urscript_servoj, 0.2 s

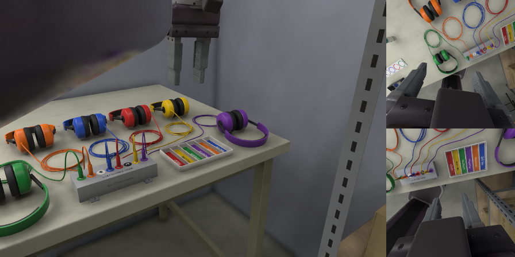R joints 1 31 37 84 10 28 -47, 464 -180 211, 1 8 -100, 60 -80 -6, 42. L joints -12 23 21 104 0 32 12, 424 111 294, 0 0 -100, 0 -100 0, 94. Torso joints 820. Camera -59 -245 328, 92 9 -39, 10 -100 0
servoj([0.0221, 0.5430, 0.6434, 1.4653, 0.1739, 0.4893, -0.8224]) # right
rq_move(141) # right
servoj([-0.2109, 0.4045, 0.3638, 1.8177, -0.0013, 0.5561, 0.2112]) # left
rq_move(0) # left
set_torso([0.820])

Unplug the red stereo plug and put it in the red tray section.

servoj([-0.0072, 0.5438, 0.6975, 1.4639, 0.2964, 0.4429, -1.0659]) # right
rq_move(168) # right
